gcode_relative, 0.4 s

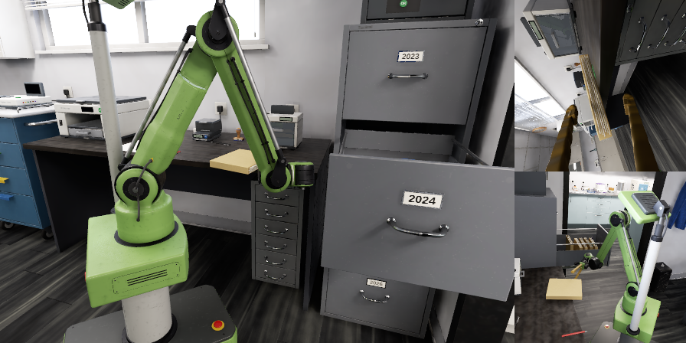R 536 75 775, -2 98 -21, 1 -21 -98, 89. Camera -35 -970 1171, 43 84 -32, 89 -45 0

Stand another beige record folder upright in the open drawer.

G91 G1 X-17.5 Y33.0 Z-0.1 A0.2 B0.3 C1.8 S89.2
